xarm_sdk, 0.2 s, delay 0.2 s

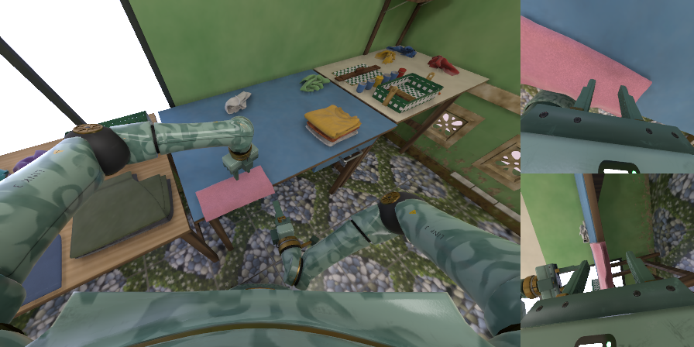R 393 -61 779, 95 19 -26, -23 -16 -96, 66. L 513 68 847, 8 5 -100, 65 -76 1, 42. Base. Head 0 54. Camera 137 0 1369, 58 0 -81, 0 -100 0
right.set_servo_cartesian([392.8, -61.0, 779.5, -105.1, -6.1, -76.9])
right.set_gripper_position(513)
left.set_servo_cartesian([513.0, 67.9, 847.3, 179.5, -5.3, 40.5])
left.set_gripper_position(323)
base.move(0.0, 0.0, 0.0)
head.move(0.0, 54.4)

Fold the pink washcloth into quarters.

right.set_servo_cartesian([415.1, -55.0, 772.7, -92.7, -0.5, -75.7])
right.set_gripper_position(544)
left.set_servo_cartesian([559.0, 36.2, 833.6, 180.0, -5.6, 30.6])
